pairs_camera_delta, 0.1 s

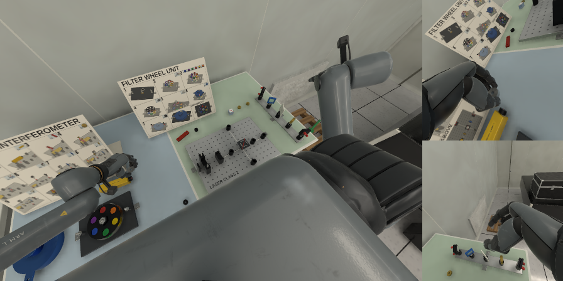R 414 -244 545, -26 -13 96, 92 -34 20, 19, tips 17 22 123, 26 71 125, 6 44 75, -13 40 66. L -347 126 610, -1 48 87, -20 86 -48, 22, tips 16 -27 123, 25 -64 125, 6 -65 124, -13 -42 57. Base. Head -28 60. Camera 672, 0 -49 -87

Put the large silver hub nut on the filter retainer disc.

R: position x=+0 y=+0 z=+0 grip=+1 thumb thumb_x=+0 thumb_y=+0 thumb_z=+0 index index_x=+0 index_y=+0 index_z=+0 middle middle_x=+0 middle_y=+0 middle_z=+0 ring ring_x=+0 ring_y=+0 ring_z=+0 | L: position x=-16 y=+40 z=-26 rotation rx=-0.5 ry=+4.7 rz=+8.3 grip=-15 thumb thumb_x=+2 thumb_y=-16 thumb_z=-5 index index_x=-1 index_y=+9 index_z=-2 middle middle_x=+0 middle_y=+7 middle_z=-3 ring ring_x=+0 ring_y=+1 ring_z=+0
